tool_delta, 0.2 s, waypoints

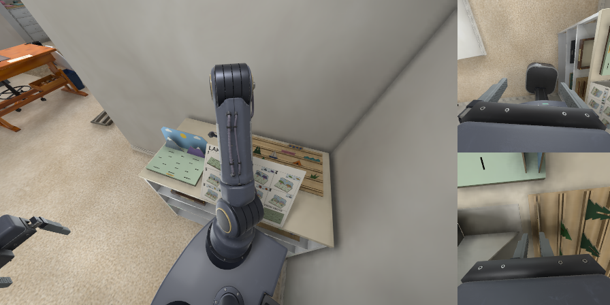R -8 680 500, 0 100 0, 34 0 94, 22. L -460 436 35, 0 100 0, 53 0 85, 110. Base. Head -58 52. Camera 1589, 0 79 62, 100 0 0

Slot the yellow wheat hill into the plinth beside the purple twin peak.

R500513514 L500500500
